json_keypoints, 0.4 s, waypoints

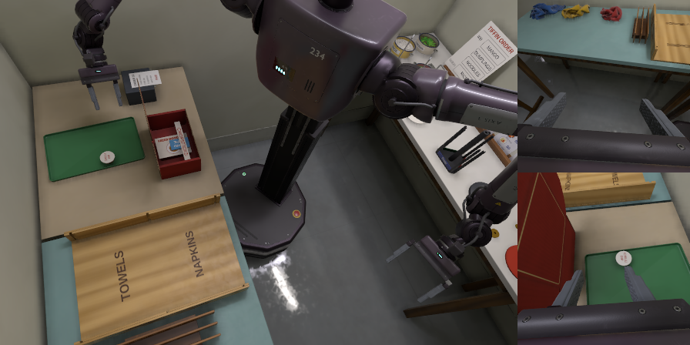R 372 -506 188, 36 57 -74, 84 -54 -1, 61. L 259 537 247, 77 -24 -59, -38 -92 -13, 110. Base. Camera 706 216 1077, -46 -19 -87, -60 79 15
{"right": {"points": [328.9, -574.1, 276.4, 338.3, -484.1, 187.8, 406.1, -527.8, 187.3]}, "left": {"points": [166.9, 565.9, 318.1, 234.3, 477.7, 238.7, 283.9, 596.8, 255.0]}, "base": [0.0, 0.0, 0.000]}

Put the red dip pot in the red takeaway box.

{"right": {"points": [415.8, -544.4, 169.2, 424.2, -454.3, 79.9, 494.5, -499.6, 79.9]}, "left": {"points": [167.3, 566.0, 317.8, 234.8, 477.9, 238.4, 284.4, 597.0, 254.7]}}
